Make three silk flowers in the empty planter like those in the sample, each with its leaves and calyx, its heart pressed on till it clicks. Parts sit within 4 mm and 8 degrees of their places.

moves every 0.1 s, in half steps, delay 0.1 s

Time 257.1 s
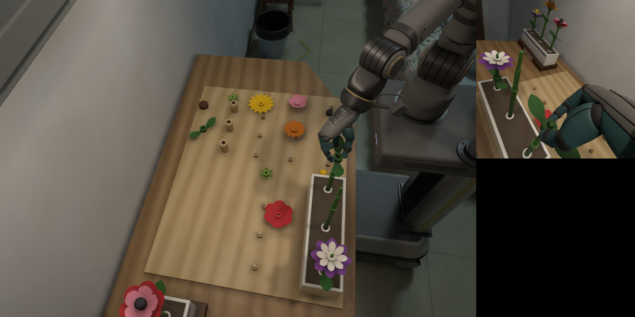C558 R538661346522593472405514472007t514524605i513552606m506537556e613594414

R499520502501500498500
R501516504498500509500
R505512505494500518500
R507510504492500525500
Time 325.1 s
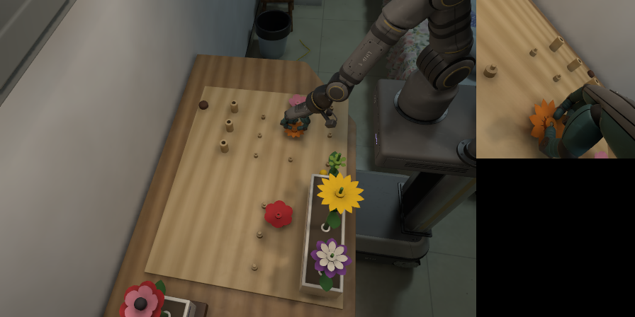C558 R524714407500600500402500519007t514525591i515551592m505536562e590599408

R500498502m500500497
R500490502t501504498i501495498
R499480502t500505499m500500497
R498466500m500500497
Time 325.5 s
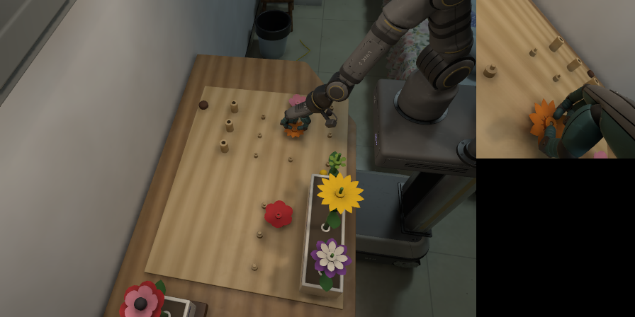C558 R524712408500600500402500519006t515525590i515551592m505536558e591599408

R499456502
R500454502t500505498m500500497
R500458500
R500472500
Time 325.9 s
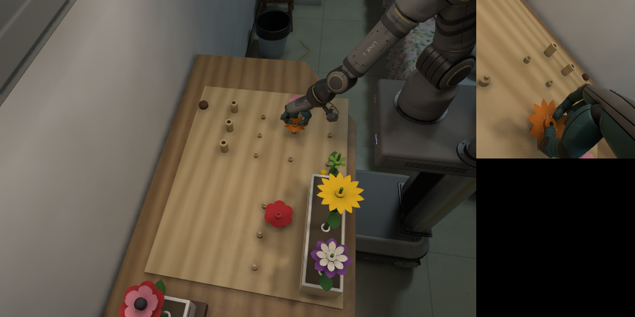C558 R524705408500600500402500519006t515525591i515551592m505536555e598596408

Rm500501498
hold
hold
hold
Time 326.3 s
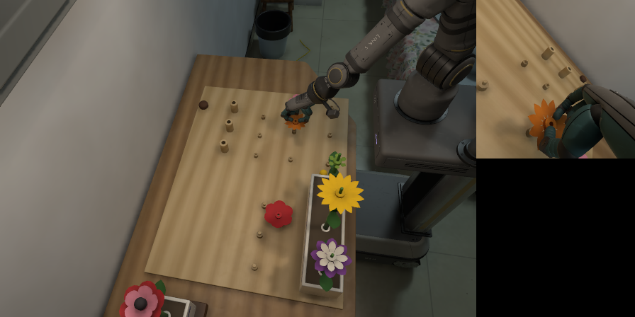C558 R524704408500600500402500519007t515525591i515551592m505537553e599596408

R499486496
R499470488
R501448469
R505434453
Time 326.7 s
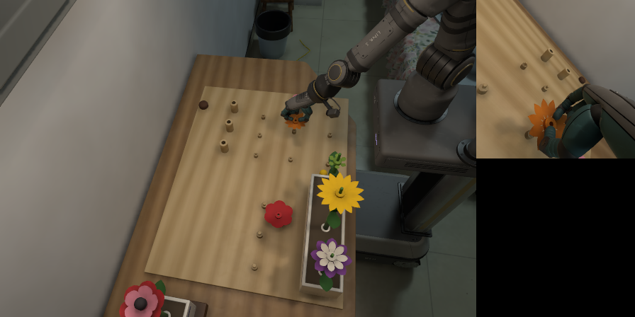C558 R524699405499600500402499519007t515525591i515551592m505537553e603595409

R508420434498498499500
R513410419
R514402406
R514398398498498499500
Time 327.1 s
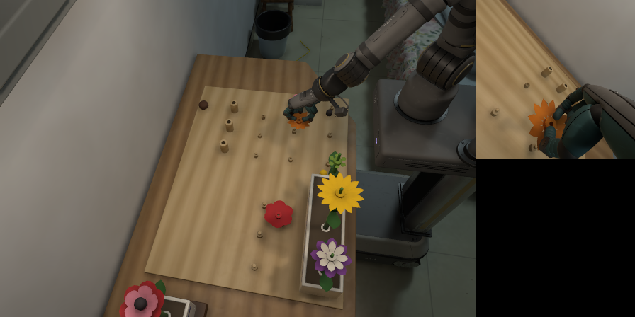C558 R525686393500600500402500518007t515525591i515551592m505537553e612594414

R513396396
R513398396498496499500
R513400396
R513400394
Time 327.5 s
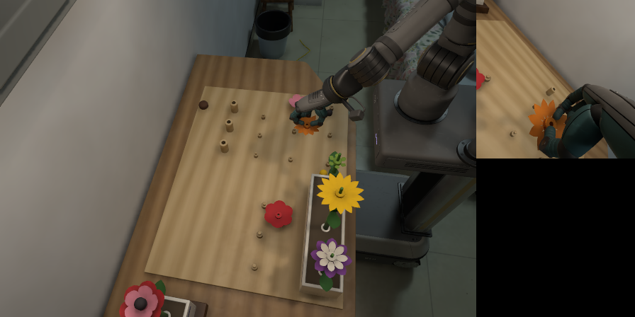C558 R527669376500600499401500517007t515525591i515551592m505537553e615594415

R512400392498498499500
R512402392
R512404392498498499500
R512404392
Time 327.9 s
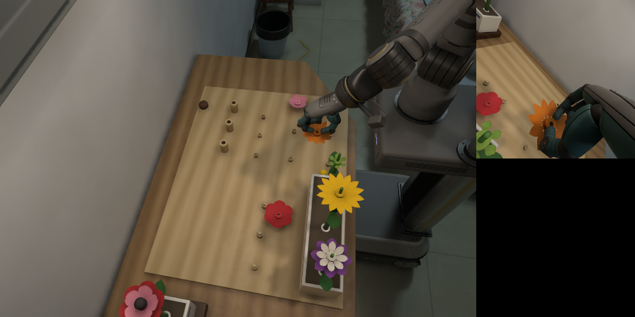C558 R529652357501600498401501516007t515525591i515551592m505537553e612594410

R512406390498498500500
R512406390498496500500
R512412390
R513418394
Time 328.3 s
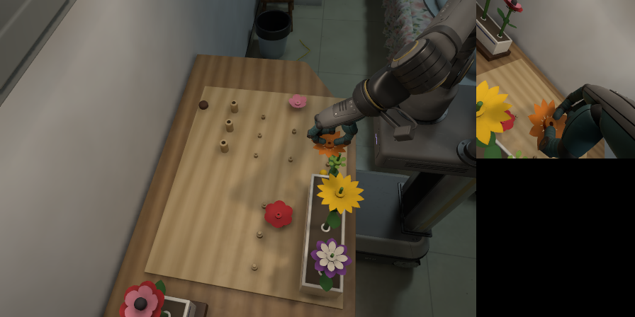C558 R531637338501600498401501514007t515525591i515551592m505537553e605596400

R512436406
R507464428
R503494456
R501518479
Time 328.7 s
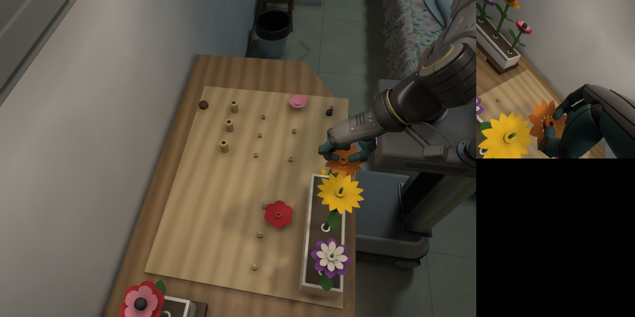C558 R532629324501600498401501514007t515525591i515551592m505537553e599601389

R499524496
R500518500
hold
R499502502498500499500
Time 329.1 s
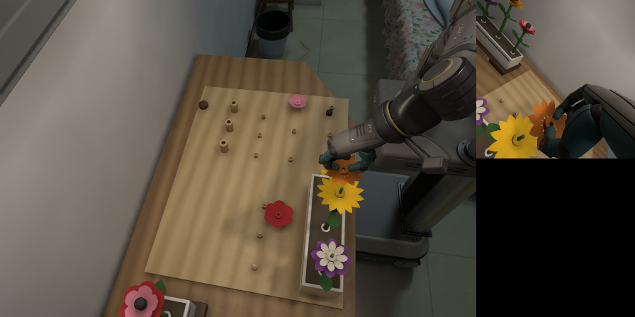C558 R532632323501600497401501514007t515525591i515551592m505537553e600601389

hold
hold
hold
R502512500
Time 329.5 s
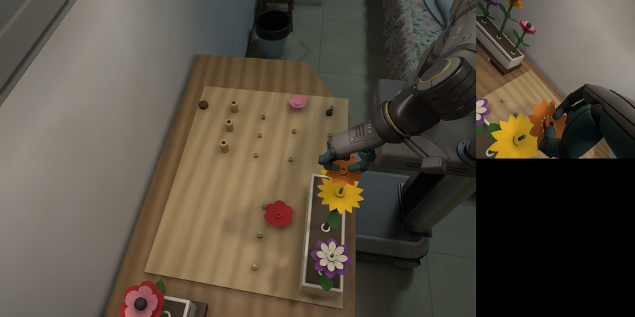C558 R532632323501600496401502514007t515525591i515551592m505537553e600601389

R505528497
R509548494
R511560493
R509556496
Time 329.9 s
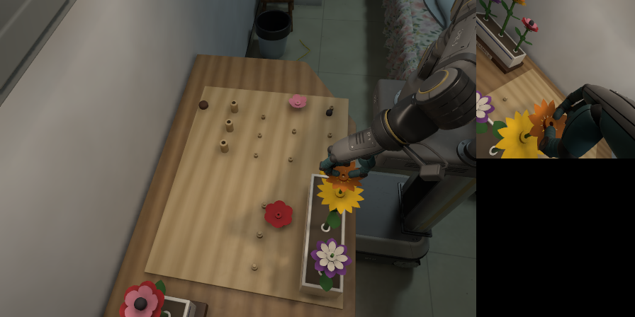C558 R534640322501600496401502514007t515525591i515551592m505537553e600600390

R506546500
R501532504
R499524502500500500500
R499514502
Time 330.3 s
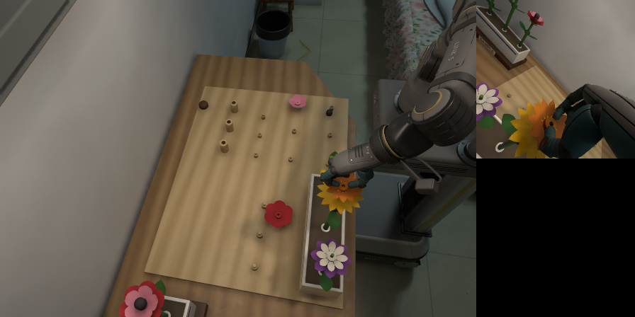C558 R534646322501600497401502514007t515525591i515551592m505537553e601600390

hold
hold
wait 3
R499506502
R499512502
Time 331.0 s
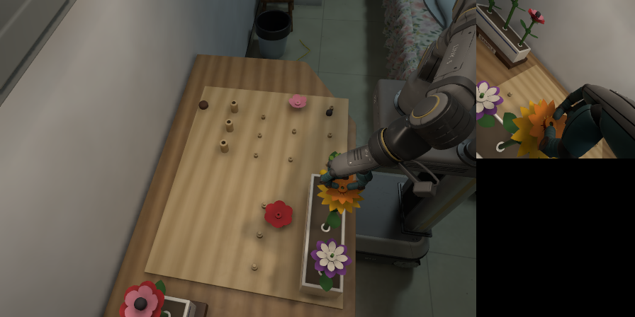C558 R534647322501600497401502514007t515525591i515551592m505537553e601600390

R499518502
R499516502t500504498i500496498
Rt500501499i500499499
R499504502t500499500i500501500
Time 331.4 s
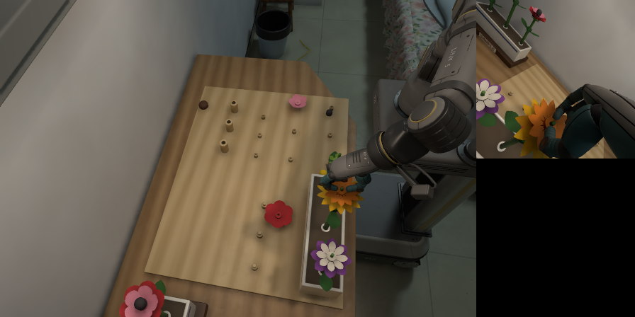C558 R534650322501600497401502514007t515525591i515551592m505537553e601600390

Rt500498500i500502500
Rt500497500i500502500
Rt499496500i499506500m500499503
Rt499498500m500499506
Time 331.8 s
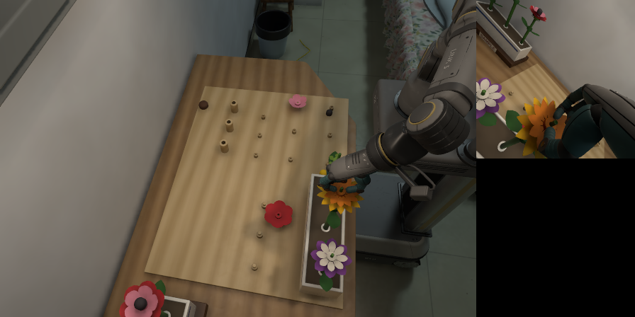C558 R534650322501600497401502514011t514522591i515554592m505537554e601600390

Rt500499500m500499506
Rm500500505
Rm500500504
hold
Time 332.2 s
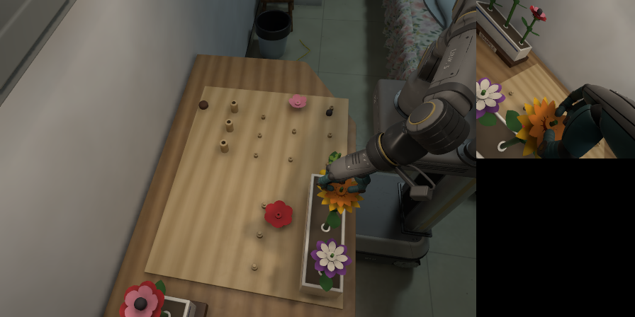C558 R534650322501600497401502514014t514521591i514558592m505536561e601600390

hold
R499484504
R499470504
R499456502
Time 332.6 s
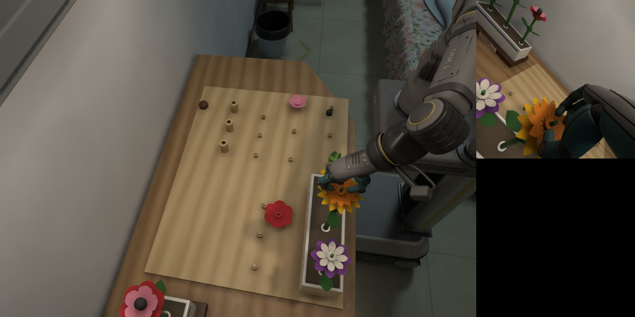C558 R534649322501600497401502514014t514521591i514558592m505536562e601600390

R499456502
R499468502
hold
hold
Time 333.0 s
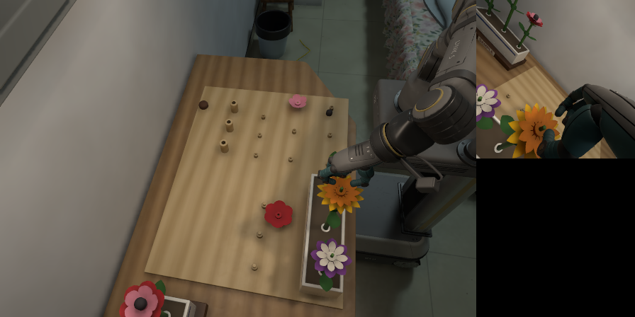C558 R534643322501600497401502514014t514521591i514558592m505536562e601600390

R500498502
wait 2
Rt500500501i500501502
Rt500495507i499507508
Rt500484513i498519513
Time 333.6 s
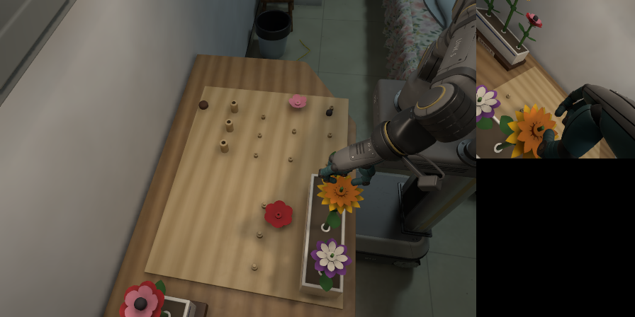C558 R534642322501600497401502514019t514518595i513562598m505536562e601600390

Rt501475512i499525510
Rt498474506i500521504
Ri501513499
hold
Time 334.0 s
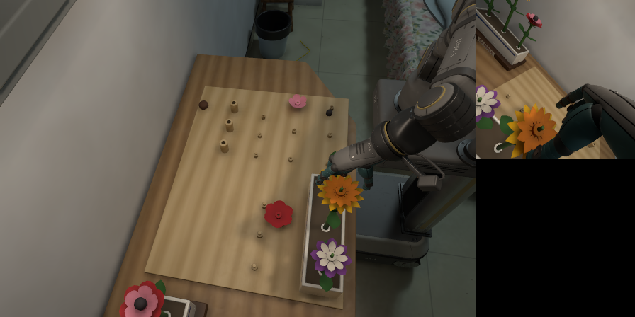C558 R534642322501600497401502514057t513492604i513587604m505536562e601600390

hold
hold
R499484504500494500500t500504501i500499500
R501468512500488500500t500509502i500495501m500500499
R504448532500476500500t500503501i500498500m500501500
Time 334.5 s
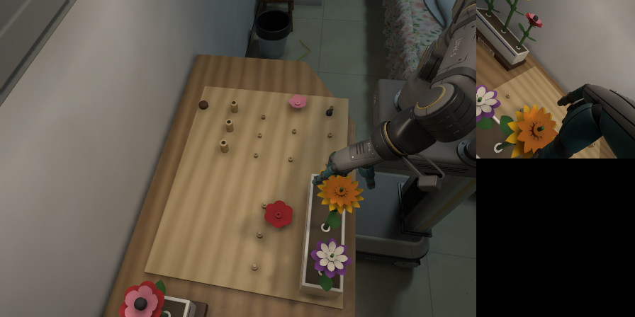C558 R534641322501600497401502513058t512492604i513588604m505536562e601600390

R510436555500466500500i500498501
R511440576500458502500m500500501
R510450590500452502500
R503470596500450502500
